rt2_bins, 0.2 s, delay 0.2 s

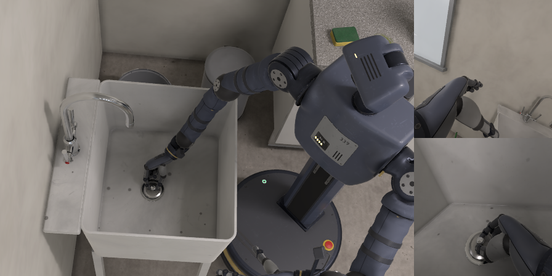R 399 -407 22, 50 50 -71, 71 -71 0, 5, tips 17 33 124, 17 62 125, 6 45 62, -10 43 56, -22 41 51. L 570 69 707, 2 -87 -49, -97 10 -21, 96, tips 15 12 123, 21 -106 124, 4 -106 125, -13 -107 122, -28 -104 102. Camera 983 175 2037, -39 -26 -88, -72 68 11

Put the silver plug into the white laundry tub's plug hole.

0 128 128 128 128 128 128 226 129 125 128 129 130 128 128 128 128 128 128 128 128 128 128 128 128 128 128 128 128 0 128 128 128 128 128 128 128 128 128 128 128 128 128 128 128
